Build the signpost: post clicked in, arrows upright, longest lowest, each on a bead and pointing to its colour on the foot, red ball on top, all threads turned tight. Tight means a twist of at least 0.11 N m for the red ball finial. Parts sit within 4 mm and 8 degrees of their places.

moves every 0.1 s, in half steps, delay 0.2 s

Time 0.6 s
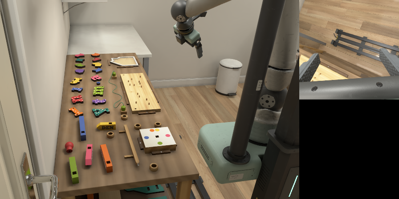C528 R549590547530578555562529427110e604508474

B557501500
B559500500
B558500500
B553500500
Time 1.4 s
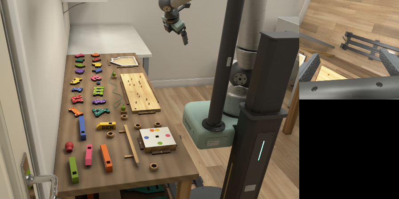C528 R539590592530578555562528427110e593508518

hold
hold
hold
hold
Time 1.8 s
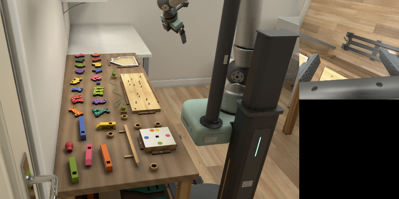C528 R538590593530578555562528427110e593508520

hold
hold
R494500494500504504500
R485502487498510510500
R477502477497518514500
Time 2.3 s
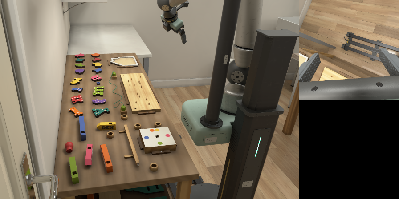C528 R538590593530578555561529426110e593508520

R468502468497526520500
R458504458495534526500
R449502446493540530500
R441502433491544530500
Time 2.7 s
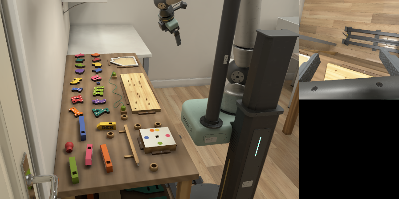C528 R531590586527584547540535415110e590508521

R434500421489550531500
R429498409486556533500e474504495
R427492397484560531500e473504489
R420486376480568531500e469504486
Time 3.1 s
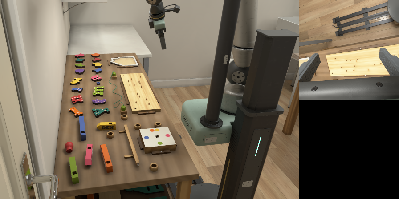C528 R518591570521592532499533406110e586509521

R424484372477566523500e471504485
R431480369475564517500e471506483
R435474363475564513500e473506479
R443468359474560507500e477506477
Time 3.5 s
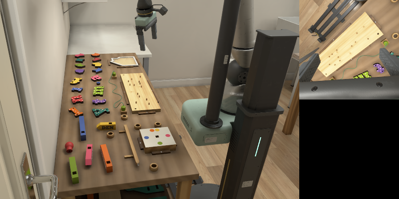C528 R501587542513599507448513416110e579510517

R453462358472556503500e479504477
R461462362472550497500e483504475
R471460367474546493500e485506473
R480462379478540491500e489506475
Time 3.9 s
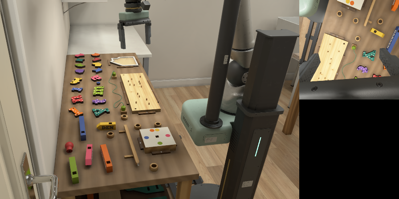C528 R490579510509598482417497445110e574511512

R487462393480532491500e491504476
R493466406482528491500e493504478
R498472424486522491500e495504482
R501476442488516493500e497502488
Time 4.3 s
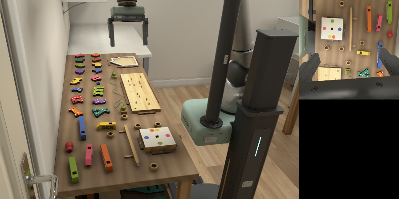C528 R487571486508593466405497469110e572512506

R500484462492510494500
R499492480496504496500
R500498492
hold
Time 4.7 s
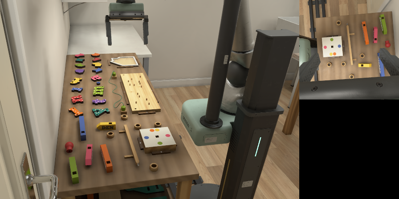C528 R487567476510591459403500478110e571513504

hold
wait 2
Re500498510
hold
Re501498518
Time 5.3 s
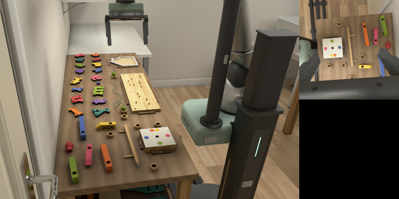C528 R487567476510591459403500477110e571513505

Re499498524
hold
Re501500516
Re499500522
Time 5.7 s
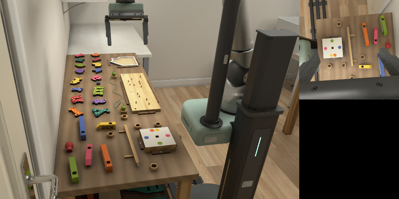C528 R487567476510591459403500477110e571512509

R498500502500502500460
R500518500502500500460e500500510
R502542496504500502460
R502564498512500503464
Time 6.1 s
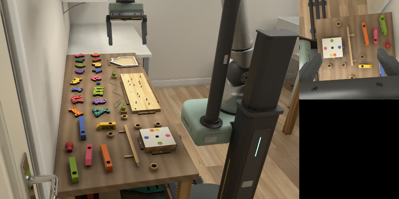C528 R487568476510591460403500477072e571512512

R504582496522498505500
R502594496528498507500
R502596498532498508500
R504596496534498508500
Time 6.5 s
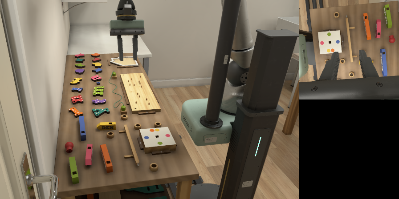C528 R487586475507596473403500477036e570513510

R504596496534500508500
R504598496535500510500
R504596496535498510500
R504594498534498508500e460522466
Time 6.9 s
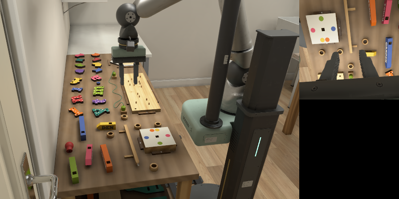C528 R488607475500600499403500476036e566515505

R502594498534498508500e451528472
R502594500534498508500e443534475
R500594500535498510500e437540473
R500586502526498509500e442540471
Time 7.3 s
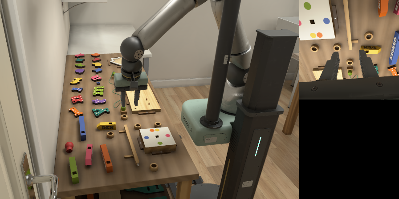C528 R489631474493595529403501474036e555521498

R500572504518500505500e451536478
R500556504510500504500e461530486
R498544504504500502500e473522489
R500526504e488512493
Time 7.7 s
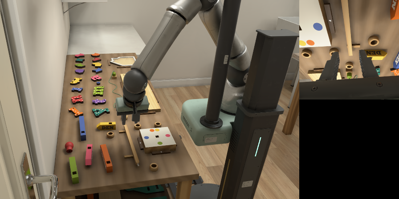C528 R488645474489591540403500474036e544529493

R500510502e496504498
hold
hold
R496516510
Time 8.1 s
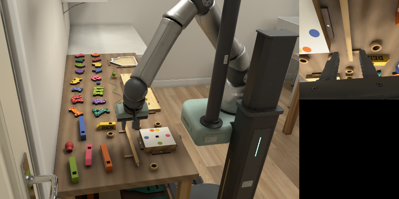C528 R488649475489591540403500474036e542530492

R495534518
R493546522502500500500
R495546522
R495544518
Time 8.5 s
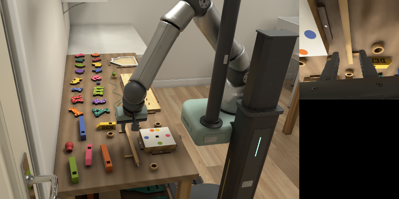C528 R488655478489591541403500474036e539533492

R497536516
R498524510
R498514504
R500508502
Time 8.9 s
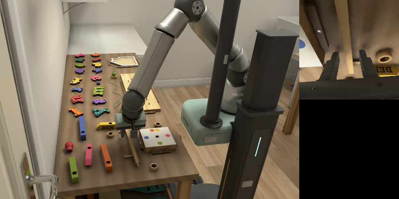C528 R487663482489590541403500474036e535537490

hold
hold
R500500500500500500464
hold
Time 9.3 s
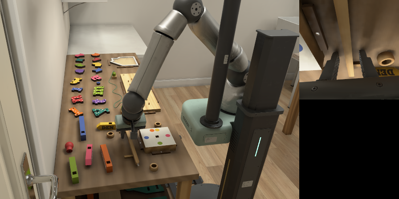C528 R487664482489590541403500474036e535538490

hold
hold
R500496500
R504476500
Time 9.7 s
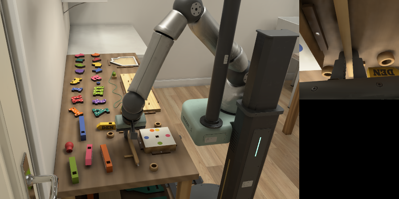C528 R487664482489590541403500474011e535538490

R510456498498500500500
R518448495490500498500
R522450493482500495500
R522462493474502491500
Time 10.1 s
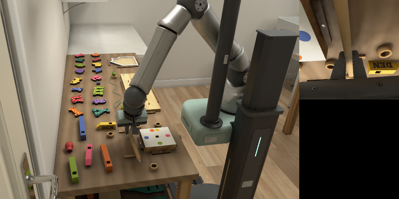C528 R489656481489592538404500474011e540532494

R518474493467502490500
R514482495463502490500
R514484495464500492500
R516484493466500492500
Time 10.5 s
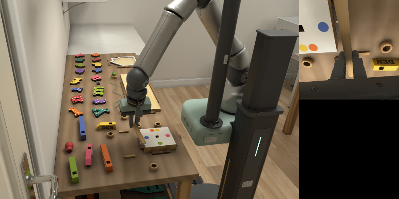C528 R493649480496599516403500475011e545525506

R518484493465502490500
R518484495465502490500
R516484493465500490500
R518486493465500490500
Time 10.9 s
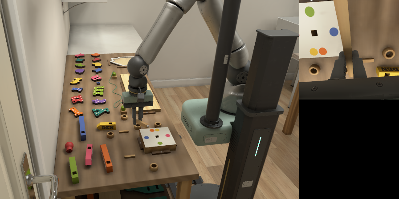C528 R497646479502599490403500475011e548523520

R518486493464502492500
R520486493464502492500e500516580
R520486493466500492500e498524582
R520488495465500490500
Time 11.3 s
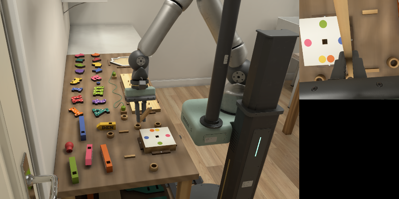C528 R501642477509593464403500476011e549525535

R522488495465500490500
R520488493466502492500
R520490493466502492500
R522492493464500492500
